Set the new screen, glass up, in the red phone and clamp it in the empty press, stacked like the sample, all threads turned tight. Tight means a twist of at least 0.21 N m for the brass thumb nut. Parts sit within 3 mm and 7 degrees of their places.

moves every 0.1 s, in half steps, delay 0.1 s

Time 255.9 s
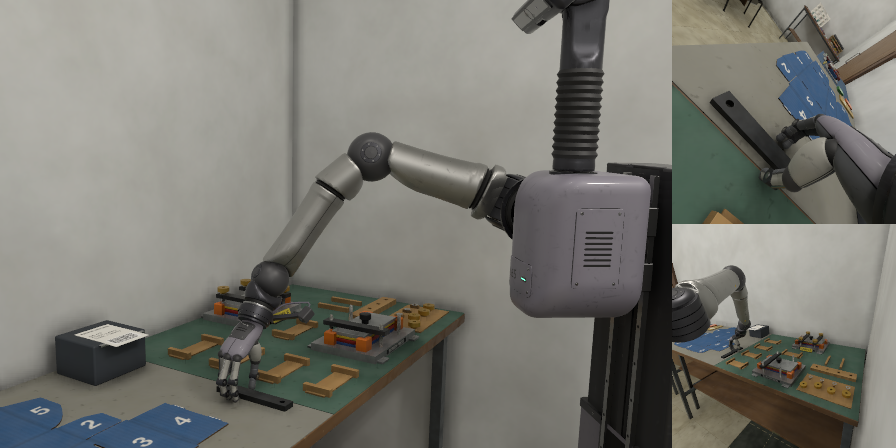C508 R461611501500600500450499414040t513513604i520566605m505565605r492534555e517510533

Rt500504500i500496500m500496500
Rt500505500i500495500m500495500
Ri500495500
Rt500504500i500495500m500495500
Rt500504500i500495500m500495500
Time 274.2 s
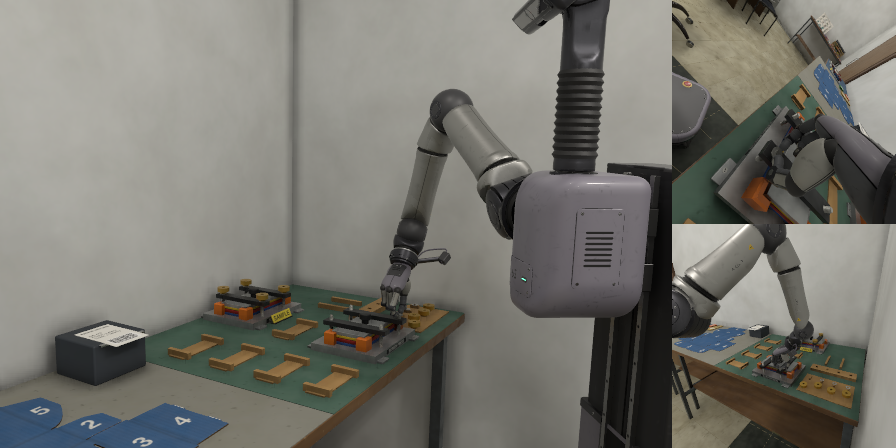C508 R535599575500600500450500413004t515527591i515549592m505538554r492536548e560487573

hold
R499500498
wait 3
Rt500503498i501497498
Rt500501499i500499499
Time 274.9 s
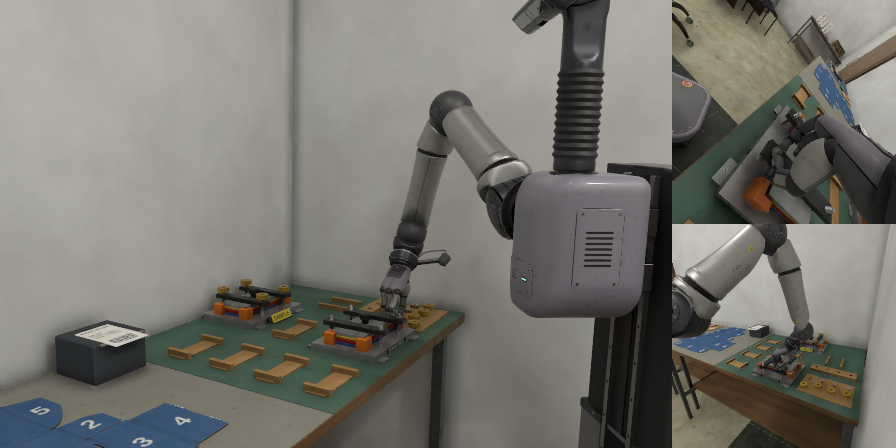C508 R535600575500600500450500413004t515527591i515549592m505538554r492536548e560488573

Rt500499500i500501500
Rt500498500i499502500
Rt500496501i500504500
Rt500494501i499508500m500499503r500499503
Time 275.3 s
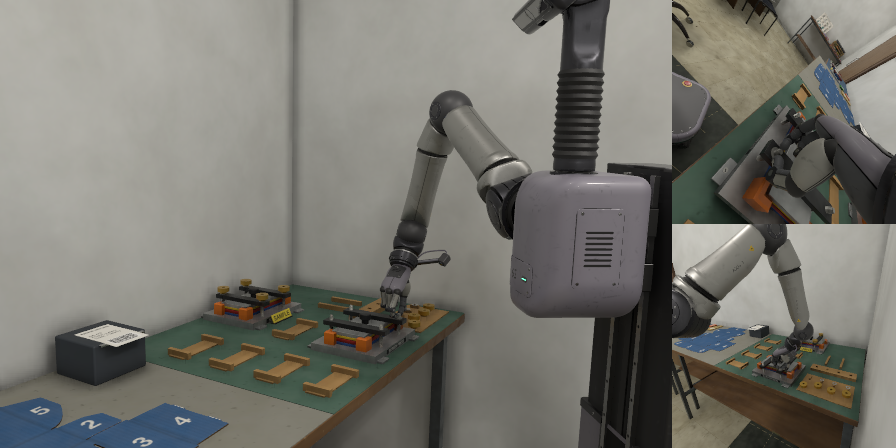C508 R535600575500600500450500413007t514525591i515551592m505538554r492536548e560488573

Rt500496500m500499505r500499504
Rm500499506r500499505
Rm500500505r500499504
Rr500499503
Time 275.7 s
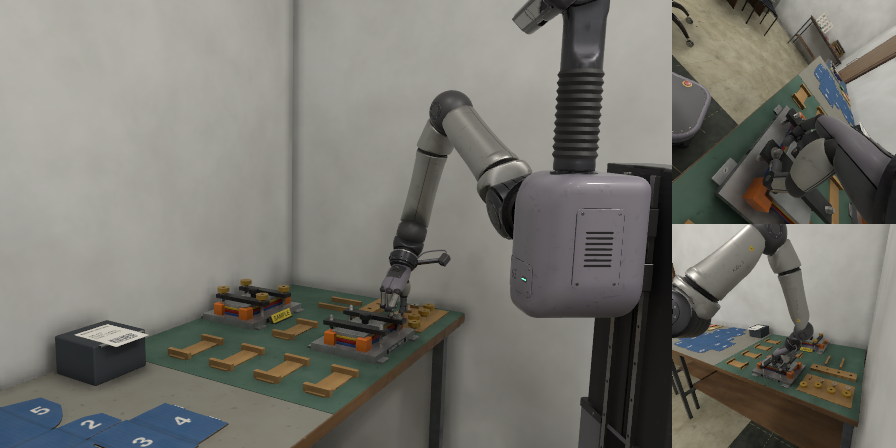C508 R535600575500600500450500413014t514521591i514558592m505536560r492534553e560488573

hold
R501498497m500500501r500500501
R502496499r500500501
R501486502
R502478510
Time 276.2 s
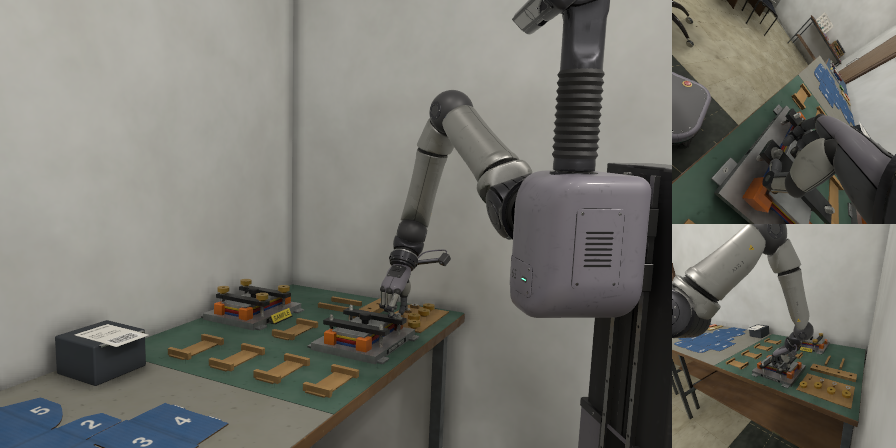C508 R535599575500600500450500413014t514521591i514558592m505537562r492534555e560487573

R504474540
R509480575
R513500614
R517522641e498572554
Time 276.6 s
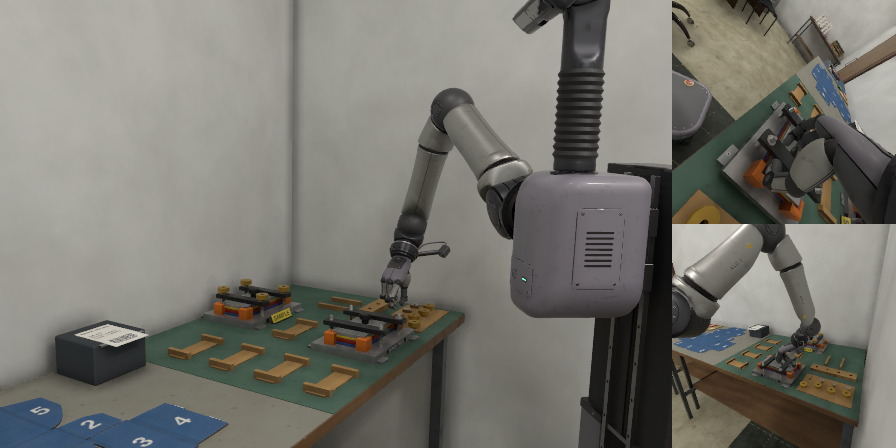C508 R536596585500600500450500413014t514521591i514558592m505537562r492534555e560489574

R520540653e501598565
R520548649500500500500e508612567
R516542620
R511532585
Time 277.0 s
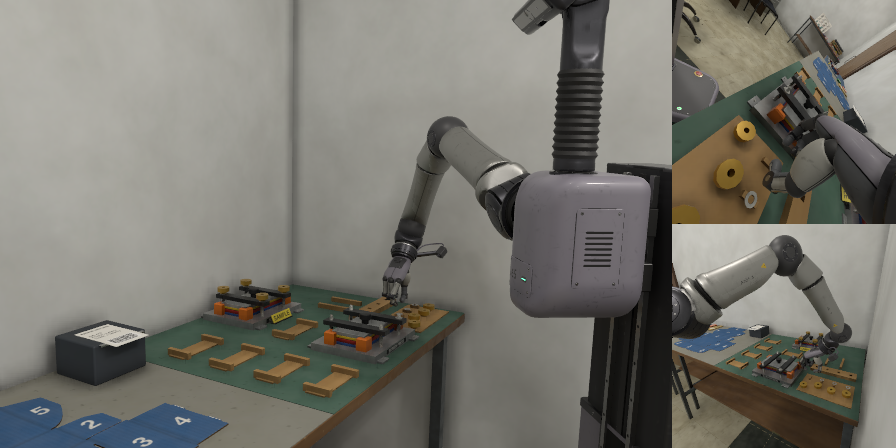C508 R540603610500600499451499413014t514521591i514558592m505537562r492534555e561505584

R507518545
hold
R500502504
hold
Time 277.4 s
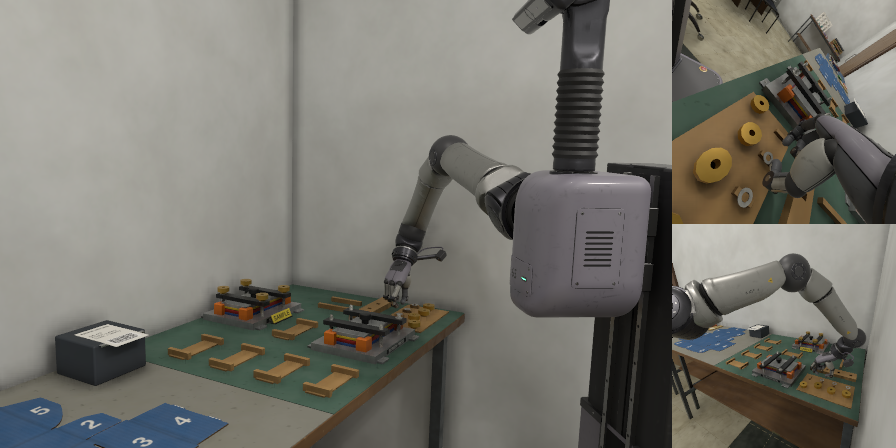C508 R541606616500600500450500413014t514521591i514558592m505537562r492534555e563511587

hold
hold
hold
R498510496
R498524496
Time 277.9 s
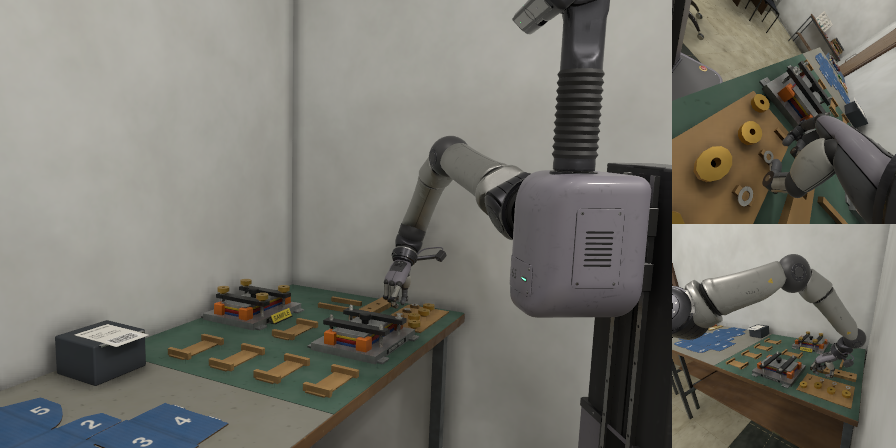C508 R540606617500600500450500413014t514521591i514558592m505537562r492534555e563511587

R498530496
R499528498
R499518498
hold
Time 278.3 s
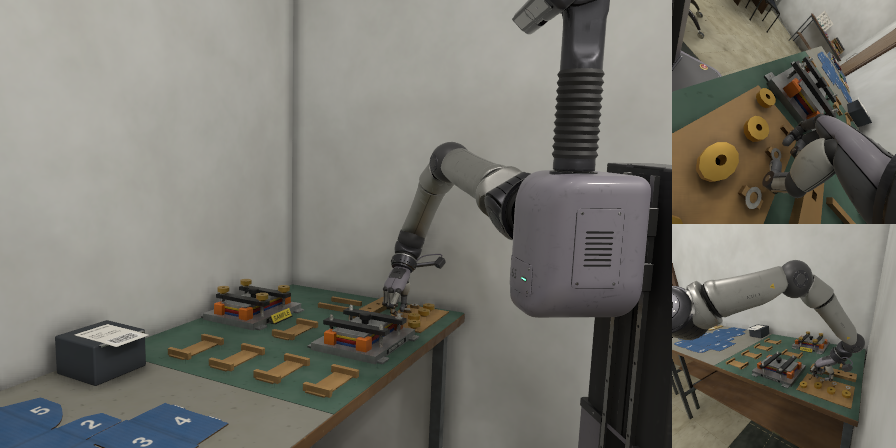C508 R540611616500600500450500413014t514521591i514558592m505537562r492534555e564515588

hold
hold
Rt500504500i500495500
Rt500505500i501495500
Ri501495500
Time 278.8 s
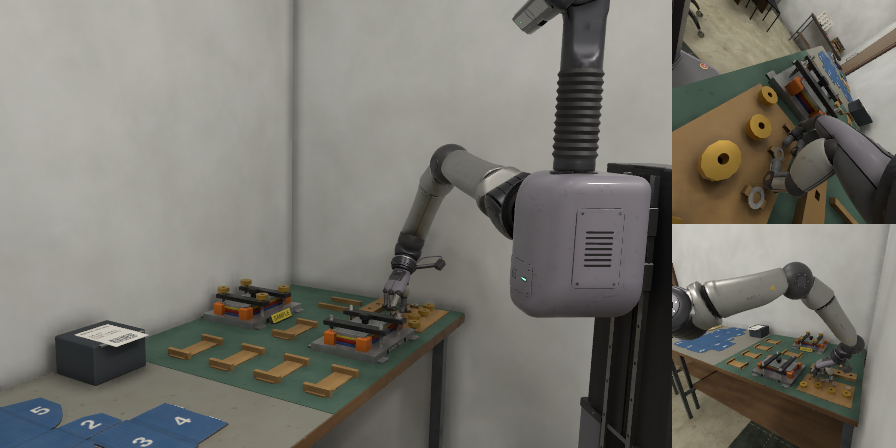C508 R540612616500600500450500413011t514522591i514556592m505537562r492534555e564516588

Ri501495500
Rt500502500i500495500
Ri500495500
Rt500499499i500499499
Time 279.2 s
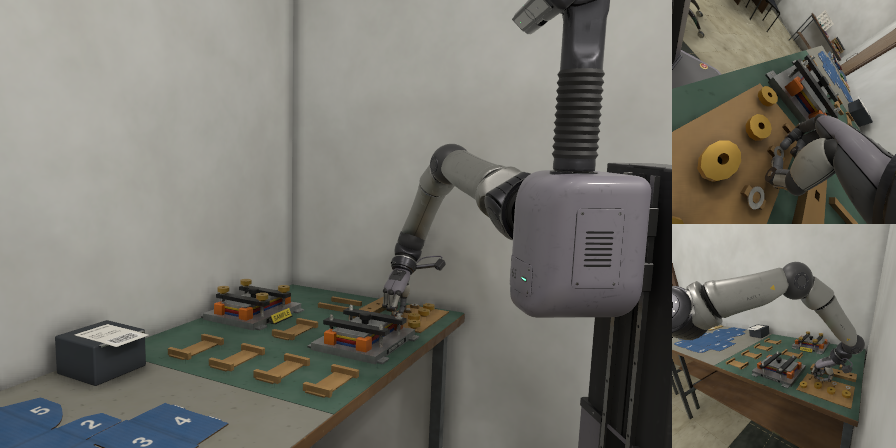C508 R540612616500600500450500413005t514526591i515550592m505537562r492534555e564516588

Rt501502498i501497497m500500498r500500498
Rm500500497
Rt501503499i501496499r500500497
Rt500503499m500500497
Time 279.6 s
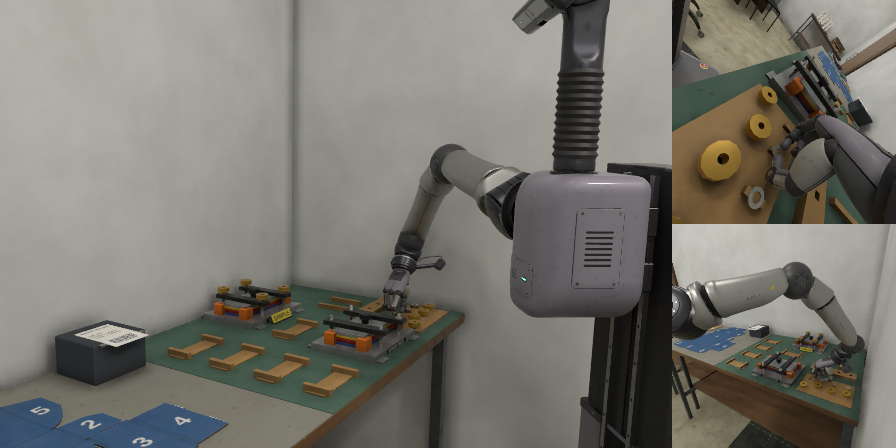C508 R540612616500600500450500413005t515526590i516549591m505537560r492534554e564516588

Rr500500498
Rt500504499i500496499m500500497r500500498
Rr500500498
hold
Rt500502499i500498499
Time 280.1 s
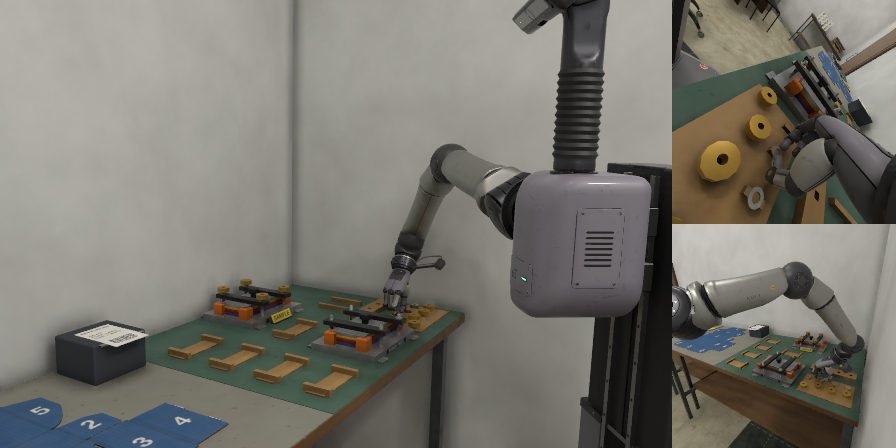C508 R540612616500600500450500413004t515526591i515548592m505537556r492534551e564516588

Rt501500500i501500500m500500501r500500501
Rt500498500i500502500
Rt500497500i500503500
R501500497500498500500t499495500i499505500
Rt499495500i499508500m500500502r500500501
